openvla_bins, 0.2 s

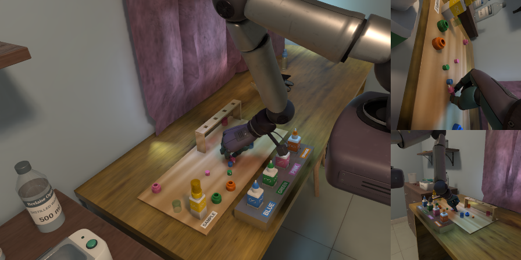R 120 85 985, -7 48 87, -95 23 -20, 0, tips 15 37 125, 15 60 127, 6 44 74, -10 40 66, -21 39 60. Base. Camera 635, -9 -84 -54

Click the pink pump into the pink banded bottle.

128 125 127 129 131 129 1 129 132 127 129 124 126 128 128 125 128 128 126 128 128 125 128 128 128
